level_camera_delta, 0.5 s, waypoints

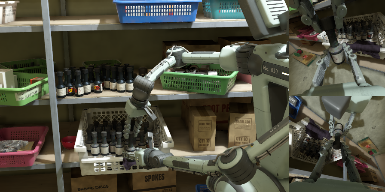R -63 545 1377, -22 91 35, -85 0 -53, 27. L -70 636 1391, -53 24 81, 84 0 55, 37. Camera 808, 0 27 96, 100 2 0

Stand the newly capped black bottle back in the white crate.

R500500499500500500495 L500500500500499500528
